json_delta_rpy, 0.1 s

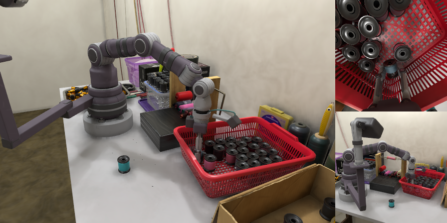R 345 -94 25, 0 0 -100, 13 -99 0, 26. Camera 438 -612 388, -30 86 -42, 94 34 1

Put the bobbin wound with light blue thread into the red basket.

{"arm": {"grip": 0.20}}
